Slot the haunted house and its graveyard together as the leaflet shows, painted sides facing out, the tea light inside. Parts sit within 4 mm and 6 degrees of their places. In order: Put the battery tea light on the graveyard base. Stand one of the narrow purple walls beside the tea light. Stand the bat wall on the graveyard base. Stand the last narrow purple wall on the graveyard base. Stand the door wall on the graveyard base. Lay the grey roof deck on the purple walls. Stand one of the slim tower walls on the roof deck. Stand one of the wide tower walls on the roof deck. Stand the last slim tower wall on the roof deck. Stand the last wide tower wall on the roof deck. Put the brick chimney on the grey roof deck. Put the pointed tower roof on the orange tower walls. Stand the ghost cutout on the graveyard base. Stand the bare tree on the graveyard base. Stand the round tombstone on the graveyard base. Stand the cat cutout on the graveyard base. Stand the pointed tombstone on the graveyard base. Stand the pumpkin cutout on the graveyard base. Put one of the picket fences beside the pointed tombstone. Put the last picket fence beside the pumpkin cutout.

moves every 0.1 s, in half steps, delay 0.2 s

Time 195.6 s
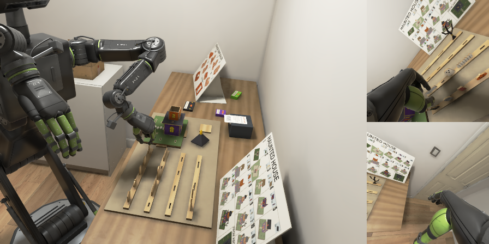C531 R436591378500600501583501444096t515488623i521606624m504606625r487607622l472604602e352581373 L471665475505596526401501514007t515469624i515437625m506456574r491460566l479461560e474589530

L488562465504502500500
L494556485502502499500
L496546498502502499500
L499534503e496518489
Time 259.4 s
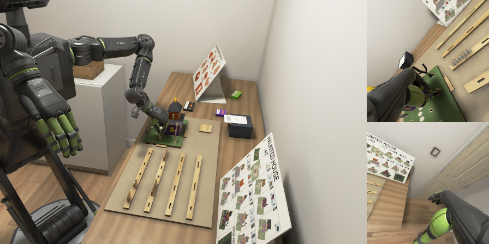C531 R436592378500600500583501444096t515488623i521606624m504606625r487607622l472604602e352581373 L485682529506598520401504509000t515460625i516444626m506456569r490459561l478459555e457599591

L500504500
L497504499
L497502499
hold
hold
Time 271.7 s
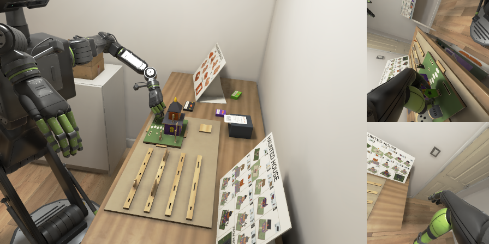C531 R436591378500600500583501444096t515488623i521606624m504606625r487607622l472604602e352581373 L483683567551586491516501599012t515472624i515434625m507456568r490459561l479460556e403607619

L498506501
hold
hold
hold
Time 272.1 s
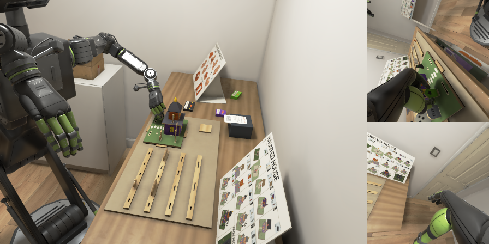C531 R436592378500600500583501444096t515488623i521606624m504606625r487607622l472604602e352581373 L483684568551586491516501599012t515472624i515434625m507456568r490459561l479460556e403608618

L497500499
L497502499
L497504499
hold
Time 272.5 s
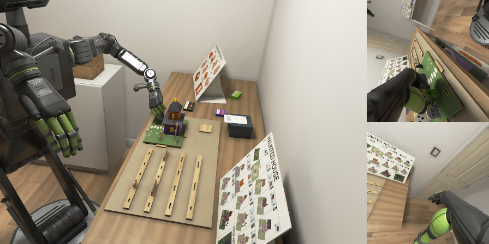C531 R436592378500600500583501444096t515488623i521606624m504606625r487607622l472604602e352581373 L483685568551586491516501599012t515472624i515434625m507456568r490459561l479460556e403608618

L499500498
hold
L497498499
hold
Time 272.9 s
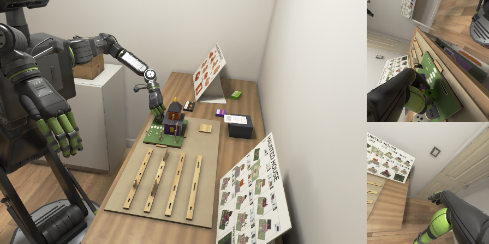C531 R436592378500600500583501444096t515488623i521606624m504606625r487607622l472604602e352581373 L483685567551586491516501599012t515472624i515435625m507456568r490459561l479460556e404608618

hold
hold
Lt501498500i500502500
Lt500499500i500501500
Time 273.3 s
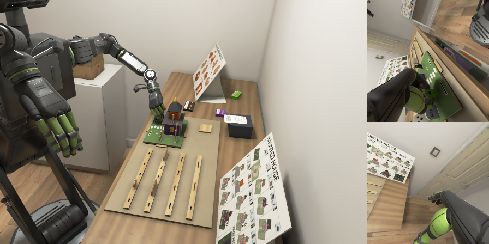C531 R436592378500600500583501444096t515488623i521606624m504606625r487607622l472604602e352581373 L483685567551586491516501599012t515472624i515435625m507456568r490459561l479460556e403608618

Lt500502500i500498500
Lt500504500i500496500
Lt500508500i500492500m500500502r500500501l500500501
Lm500501503r500500502l500500502
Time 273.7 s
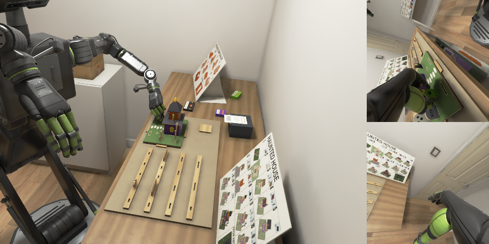C531 R436592378500600500583501444096t515488623i521606624m504606625r487607622l472604602e352581373 L483685567551586491516501599016t515475624i515431625m506456568r490459561l479460556e403608618

Lt500504500m500501504r500501503
Li500499500m500500504r500501503l500500502
Lr500500502
Lr500500502
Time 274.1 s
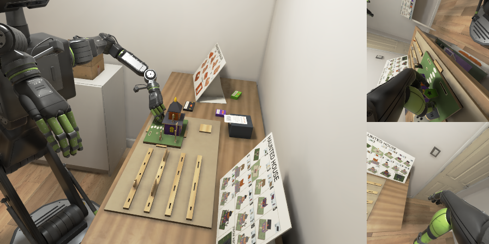C531 R436592378500600500583501444096t515488623i521606624m504606625r487607622l472604602e352581373 L483685567551586491516501599024t515480624i515426626m506457572r490460564l478460558e403608618

Ll501501501
Lm500500501
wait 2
L497478499t500503500i500497500
L498458497
L495444484t500502500i500498500
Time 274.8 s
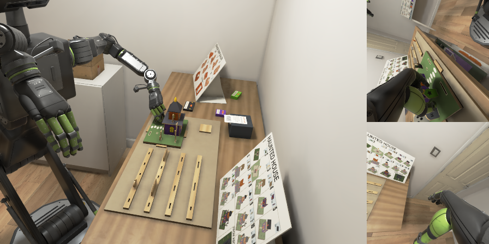C531 R436592379500600500583501444096t515488623i521606624m504606625r487607622l472604602e352581373 L483684567551586491516501599024t515481624i515426626m506457574r490460566l479461559e403608618

L493442465
L489458434
L486476406
L485488393
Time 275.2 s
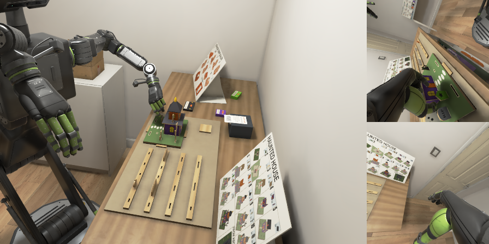C531 R436591379500600500583501444096t515488623i521606624m504606625r487607622l472604602e352581373 L482674562551586491516501599028t515483624i515423626m506457574r490460566l479461559e403602619

L484492391500500500500
L482494399e579474481
L482496406e573494478
Re500500500 L480496405498500501500e569516475
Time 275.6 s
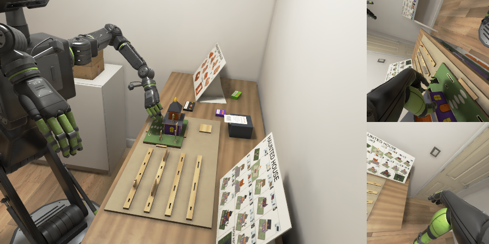C531 R436592378499600500583501444096t515488623i521606624m504606625r487607622l472604602e352581373 L479672540551586492516500599028t515483624i515423626m506457574r490460566l479461559e419594616

L481496402e572526469
L486494402e585516454
L484496398e601506440
L483496394
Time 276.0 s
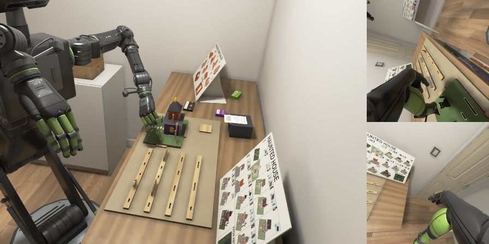C531 R436592378500600500583501444096t515488623i521606624m504606625r487607622l472604602e352582373 L476672519550586492516500599028t515483624i515423626m506457574r490460566l479461559e436598609

L481500393
L481500393500500500500
L482500392
L482502395e572516387
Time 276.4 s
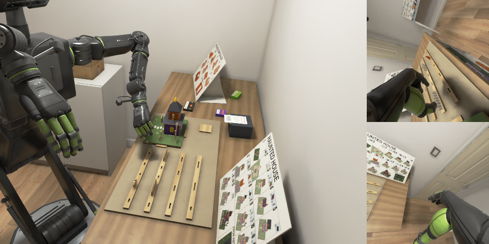C531 R436592378499600500583501444096t515488623i521606624m504606625r487607622l472604602e352581373 L472672496550586492516500599028t515483624i515423626m506457574r490460566l479461559e458600590

L482506395e560518383
L482510395e547524379
L483516396e534526382
L484520403
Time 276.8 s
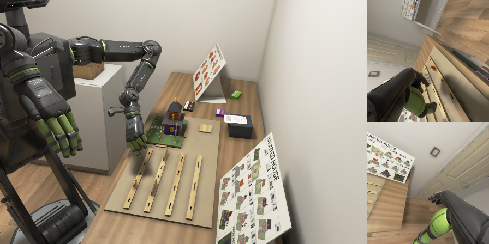C531 R436592378500600500583501444096t515488623i521606624m504606625r487607622l472604602e352581373 L469673473550586492516500599028t515483624i515423626m506457574r490460566l479461559e471604565

L483528417
L487536435500500500500
L492542463
L497542483
